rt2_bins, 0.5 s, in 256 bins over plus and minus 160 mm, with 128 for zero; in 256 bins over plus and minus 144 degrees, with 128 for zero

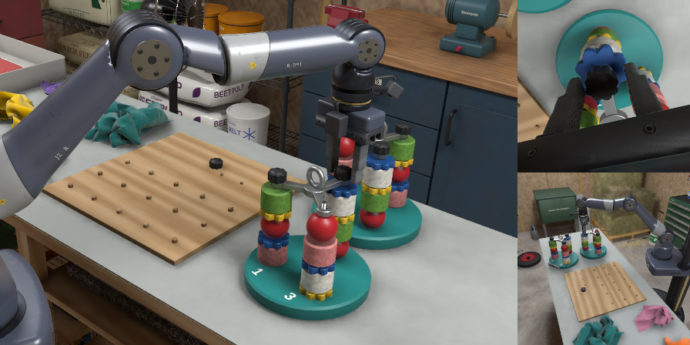R 680 -85 206, 0 0 -100, 26 -97 1, 44. Base. Camera 49 -909 719, 43 78 -45, 88 -47 4

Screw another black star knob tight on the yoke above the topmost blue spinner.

0 128 129 129 128 128 143 254 128 128 128
